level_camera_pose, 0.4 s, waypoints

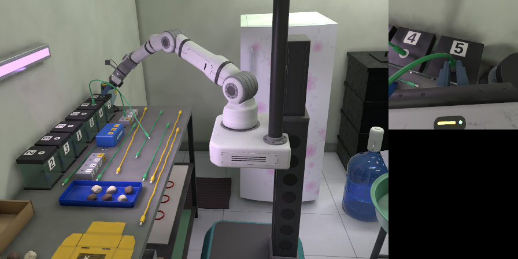R -519 568 1809, -70 69 -17, -23 1 97, 11. Base. Camera 1518, -2 41 91, 100 5 0
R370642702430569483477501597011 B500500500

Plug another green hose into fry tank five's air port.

R370641702429568483477501597026
